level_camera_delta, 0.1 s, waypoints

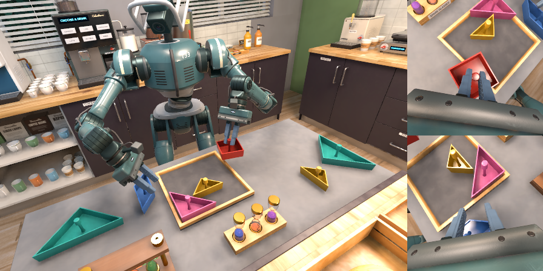R -200 475 478, 55 83 -1, -1 -1 -100, 40. L 59 442 638, -25 86 -44, -86 0 51, 15. Base. Camera 561, -4 54 84, 100 8 0

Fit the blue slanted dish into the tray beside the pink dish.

R432498528500475502500 L410490460500527500486 B500500500
